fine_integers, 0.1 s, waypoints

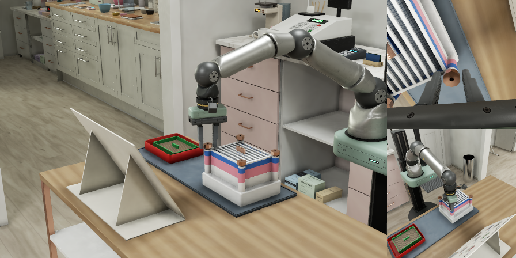R 715 -72 151, 1 0 -100, 94 -34 1, 33. Base. Camera 1654 1273 771, -52 -79 -33, -83 56 -2
71487,-7249,15139,25714,18010,96,3309,0,0,0

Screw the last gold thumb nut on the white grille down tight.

71484,-7282,15160,18164,25634,86,3309,0,-21,1
